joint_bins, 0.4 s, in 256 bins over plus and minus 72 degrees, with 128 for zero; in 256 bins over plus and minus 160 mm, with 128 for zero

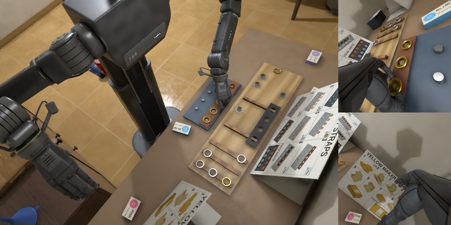R joints -66 67 95 135 88 -81 22, 330 -411 1195, 0 0 -100, 100 0 0, 81, tips 13 -10 103, 18 89 104, 3 90 105, -11 90 102, -24 88 86. L joints 23 59 -80 119 6 -36 48, 320 154 798, 0 0 -100, -76 65 0, 22, tips 14 -15 91, 14 -62 92, 6 -37 53, -8 -35 48, -18 -34 43. Torso joints 819. Base. Camera 653 -321 1690, -46 28 -84, 72 67 -17

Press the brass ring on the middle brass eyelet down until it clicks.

128 128 128 128 128 128 128 255 128 128 128 128 128 128 128 128 128 128 128 128 128 128 128 129 130 128 131 130 127 127 65 128 128 128 128 128 128 128 129 132 128 129 132 128 128 130 128 128 128 128
